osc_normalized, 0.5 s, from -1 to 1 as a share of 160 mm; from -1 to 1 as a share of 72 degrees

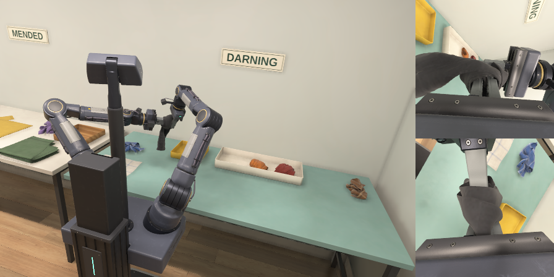R 497 7 331, 16 34 -93, 76 56 33, 15. L 470 27 355, 63 -76 -18, -15 -34 93, 7. Base. Camera -791 -537 861, 89 23 -40, 28 -96 8

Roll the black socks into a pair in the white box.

[0.024, -0.025, -0.007, 0.000, 0.000, 0.000, 0.83, 0.003, 0.001, 0.002, 0.000, 0.000, 0.000, 0.84, 0.000, 0.000, 0.000]
